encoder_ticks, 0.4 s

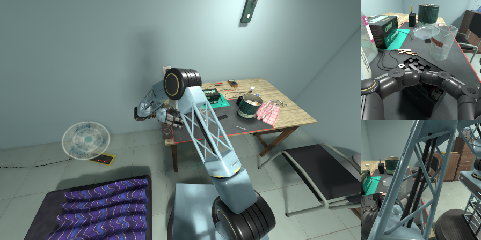R joints -27 55 24 91 -71 106 -117, 665 242 844, 26 -93 -25, -96 -28 2, 1, tips 0 -14 158, 30 108 170, 0 10 160, -30 106 171. Torso joints 348. Base. Head 2 48. Camera 19 206 1498, 67 2 -74, 3 -100 0
1739,2675,2316,3085,1236,3259,714,1,0,-14,158,30,108,170,0,10,160,-30,106,171,348,0,0,2048,2070,2595

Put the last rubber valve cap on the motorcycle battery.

1739,2675,2316,3085,1237,3259,712,0,0,-12,157,30,108,170,0,7,159,-30,106,171,348,0,0,2048,2071,2595
